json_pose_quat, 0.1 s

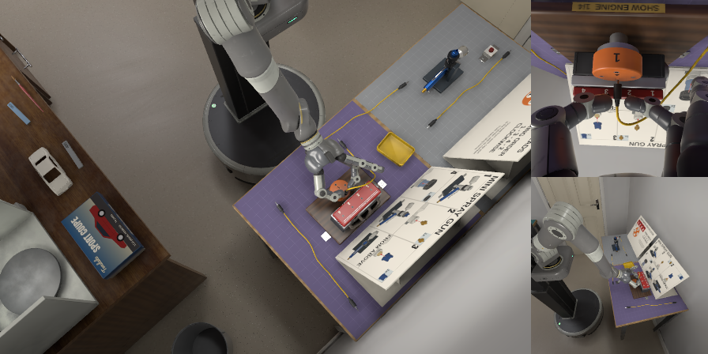R 665 -70 95, 83 8 -56, -9 100 1, 16, tips 0 -22 158, 30 109 169, 0 17 161, -30 109 169. Base. Camera 903 -377 1388, -30 10 -95, 56 82 -9
{"arm": {"position": [0.665, -0.070, 0.095], "rotation": [0.471, -0.037, 0.881, 0.024], "gripper": 0.016, "thumb": [0.000, -0.022, 0.158], "index": [0.030, 0.109, 0.169], "middle": [0.000, 0.017, 0.161], "ring": [-0.030, 0.109, 0.169]}, "base": [0.000, 0.000, 0.000]}

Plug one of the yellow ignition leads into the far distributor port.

{"arm": {"position": [0.670, -0.070, 0.097], "rotation": [0.472, -0.038, 0.880, 0.022], "gripper": 0.017, "thumb": [0.000, -0.021, 0.158], "index": [0.030, 0.122, 0.160], "middle": [0.000, 0.020, 0.161], "ring": [-0.030, 0.123, 0.159]}}
